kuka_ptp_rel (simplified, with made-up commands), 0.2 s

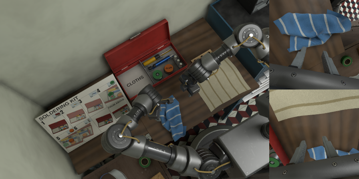R joints 113 -12 -104 94 -65 20 106, 424 102 67, -1 7 -100, -100 -5 0, 44. L joints 127 45 -126 127 -66 28 42, 387 297 86, -20 -8 -98, -80 59 12, 43. Torso joints 655. Base. Camera 76 415 1428, 35 -6 -94, -49 -86 -13

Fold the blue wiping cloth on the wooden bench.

R: PTP_REL {A1 0.00, A2 -4.71, A3 -0.68, A4 -6.95, A5 0.08, A6 2.10, A7 -1.75}
L: PTP_REL {A1 0.80, A2 2.27, A3 -0.04, A4 -0.20, A5 -0.63, A6 -4.34, A7 13.57}
